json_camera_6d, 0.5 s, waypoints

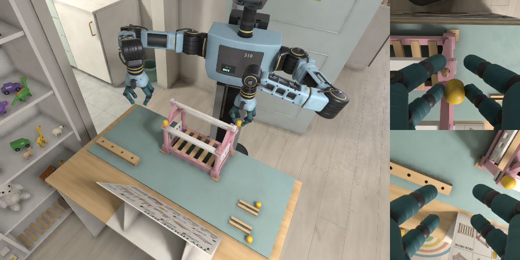R -226 -127 968, -5 67 74, 99 12 -4, 35, tips 19 -25 131, 19 26 131, -19 25 131, -19 -25 131. L 199 -46 1023, -4 68 73, 86 39 -31, 17, tips 19 16 131, 19 -17 131, -19 -18 132, -19 17 132. Base. Camera 961, 5 -67 -74
{"right": {"position": [-0.226, -0.127, 0.968], "rotation": [0.115, -0.733, 0.671, 0.992, 0.120, -0.039], "gripper": 0.035, "thumb": [0.019, -0.025, 0.131], "index": [0.019, 0.026, 0.131], "middle": [-0.019, 0.025, 0.131], "ring": [-0.019, -0.025, 0.131]}, "left": {"position": [0.199, -0.046, 1.023], "rotation": [0.500, -0.620, 0.605, 0.865, 0.392, -0.314], "gripper": 0.017, "thumb": [0.019, 0.016, 0.131], "index": [0.019, -0.017, 0.131], "middle": [-0.019, -0.018, 0.132], "ring": [-0.019, 0.017, 0.132]}, "base": [0.000, 0.000, 0.000]}

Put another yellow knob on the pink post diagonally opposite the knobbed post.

{"right": {"position": [-0.225, -0.127, 0.967], "rotation": [0.115, -0.733, 0.670, 0.992, 0.121, -0.038], "gripper": 0.035, "thumb": [0.019, -0.025, 0.131], "index": [0.019, 0.025, 0.131], "middle": [-0.019, 0.026, 0.131], "ring": [-0.019, -0.026, 0.131]}, "left": {"position": [0.189, -0.053, 1.030], "rotation": [0.502, -0.622, 0.601, 0.864, 0.399, -0.308], "gripper": 0.017, "thumb": [0.019, 0.017, 0.131], "index": [0.019, -0.016, 0.131], "middle": [-0.019, -0.012, 0.130], "ring": [-0.019, 0.011, 0.130]}, "base": [0.000, 0.000, 0.000]}
